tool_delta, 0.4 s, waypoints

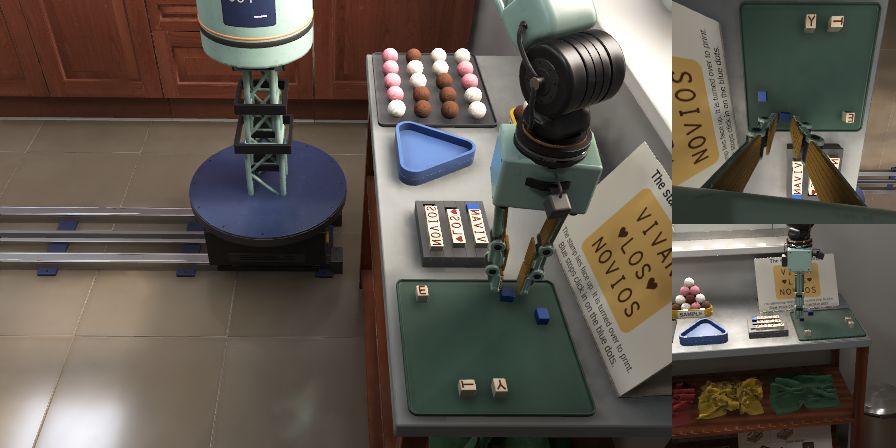R 270 706 655, 0 100 0, -99 0 13, 28. Base. Camera 751, 1 68 73, 100 -1 0

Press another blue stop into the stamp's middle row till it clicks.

R500500509500500501482 B500500500
